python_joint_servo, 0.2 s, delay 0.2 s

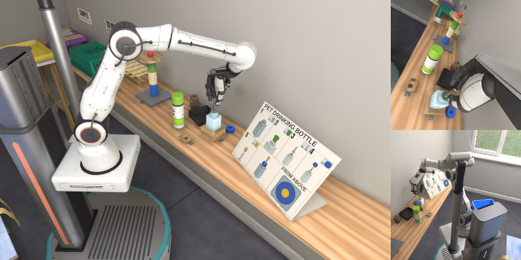R joints -13 22 84 5 104 -141, 535 243 209, -5 1 -100, -42 91 3, 25, tips 22 44 176, 33 89 178, 9 90 177, -14 57 94, -30 55 84. Torso joints 361. Base. Camera 467 -821 838, -2 80 -60, 100 2 0
arm.servo_j([-0.221, 0.391, 1.470, 0.086, 1.815, -2.462])
arm.gripper.move(0.025)
arm.move_thumb(0.022, 0.044, 0.176)
arm.move_index(0.033, 0.089, 0.178)
arm.move_middle(0.009, 0.090, 0.177)
arm.move_ring(-0.014, 0.057, 0.094)
arm.move_little(-0.030, 0.055, 0.084)
torso.move(0.361)
base.move(0.000, 0.000, 0.000)

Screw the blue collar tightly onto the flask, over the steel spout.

arm.servo_j([-0.221, 0.457, 1.262, 0.040, 1.915, -2.489])
arm.gripper.move(0.056)
arm.move_thumb(0.022, 0.028, 0.176)
arm.move_index(0.033, 0.105, 0.178)
arm.move_middle(0.009, 0.105, 0.177)
arm.move_ring(-0.014, 0.057, 0.093)
arm.move_little(-0.030, 0.056, 0.084)
